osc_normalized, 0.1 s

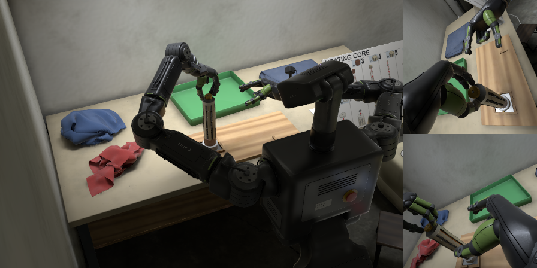R 495 -5 235, 24 91 -34, 97 -25 -1, 84, tips 15 -3 125, 23 96 127, 6 96 125, -10 40 66, -22 39 59. L 524 130 260, 0 1 -100, -32 95 1, 32, tips 16 -24 125, 23 -70 125, 6 -70 125, -10 -41 60, -22 -41 54. Base. Camera -787 631 1180, 74 -27 -62, -37 -93 -4

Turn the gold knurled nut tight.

[0.006, 0.098, -0.081, 0.000, 0.000, 0.000, -0.63, 0.000, -0.046, -0.007, 0.007, 0.010, -0.007, 0.000, 0.016, 0.000, -0.006, 0.000, 0.002, 0.000, -0.006, 0.006, 0.001, 0.000, -0.002, 0.000, 0.006, 0.290, 0.29, 0.000, 0.000, 0.000, 0.000, 0.000, 0.000, 0.006, 0.001, 0.000, 0.000, 0.000, 0.000, 0.000, 0.000, 0.000, 0.000, 0.000, 0.000]
